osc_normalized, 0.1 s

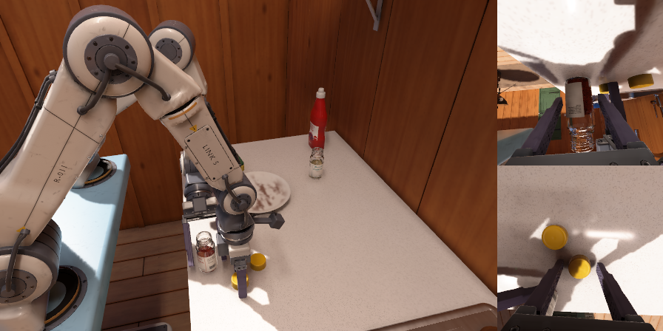R 610 -121 15, -1 0 -100, -4 -100 0, 58. L 547 -67 38, 0 -87 -50, 100 0 0, 62. Camera 558 -563 604, 15 82 -55, 98 -21 -4

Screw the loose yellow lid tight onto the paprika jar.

[0.000, 0.000, 0.000, 0.000, 0.000, 0.000, -0.43, 0.000, 0.000, 0.000, 0.000, 0.000, 0.000, -0.55]
